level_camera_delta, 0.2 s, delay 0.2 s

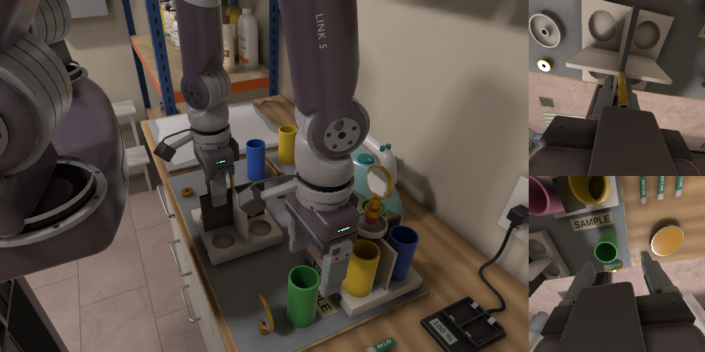R 66 392 342, -1 100 0, 42 1 -91, 75. L -97 440 557, -1 100 0, 41 0 -91, 18. Base. Camera 1439, -1 58 82, 100 1 0

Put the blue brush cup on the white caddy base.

R500500500 L500471499500500500500 B500500500
